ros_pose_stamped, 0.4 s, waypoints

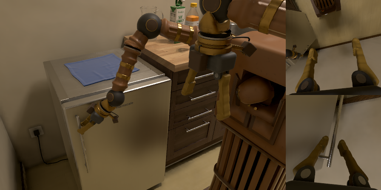R 616 -414 758, 61 -35 -71, 50 87 0, 29. L 424 44 1083, 0 0 -100, 0 100 0, 100. Camera 744 334 1343, -42 -75 -51, -87 49 0
right_pose: {position: {x: 0.6164, y: -0.4136, z: 0.7583}, orientation: {x: 0.237, y: 0.893, z: -0.098, w: 0.369}}
right_gripper: {position: 0.0289}
left_pose: {position: {x: 0.4236, y: 0.0436, z: 1.0831}, orientation: {x: 0.000, y: 1.000, z: 0.002, w: 0.000}}
left_gripper: {position: 0.1000}

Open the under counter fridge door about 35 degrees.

right_pose: {position: {x: 0.6293, y: -0.4213, z: 0.7424}, orientation: {x: 0.235, y: 0.894, z: -0.098, w: 0.367}}
left_pose: {position: {x: 0.4237, y: 0.0436, z: 1.0831}, orientation: {x: 0.000, y: 1.000, z: 0.002, w: 0.000}}
